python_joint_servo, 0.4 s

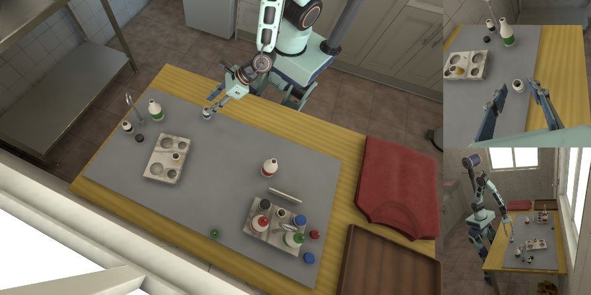R joints 13 24 28 143 -103 42 -29, 436 -52 107, 44 -42 -79, -69 -72 0, 54. Torso joints 421. Base. Camera 792 343 803, -32 -29 -90, -71 71 2
arm.servo_j([0.218, 0.425, 0.480, 2.496, -1.791, 0.732, -0.500])
arm.gripper.move(0.054)
torso.move(0.421)
base.move(0.000, 0.000, 0.000)

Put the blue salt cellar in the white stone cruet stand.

arm.servo_j([0.218, 0.470, 0.468, 2.486, -1.842, 0.747, -0.461])
